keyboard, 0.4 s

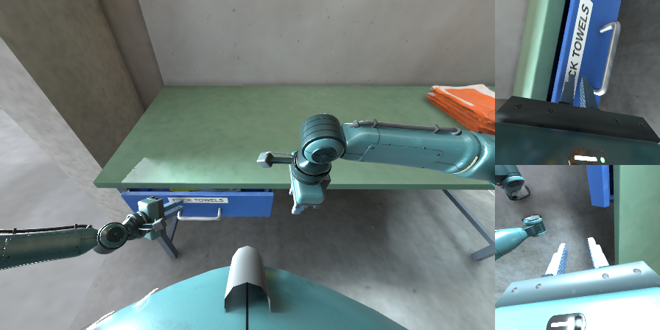R 117 393 270, 0 99 13, 2 -13 99, 40. L -227 546 356, 48 47 74, 0 85 -53, 12. Base. Head 0 45. Camera 1286, 0 71 71, 100 0 0

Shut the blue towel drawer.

L> w9
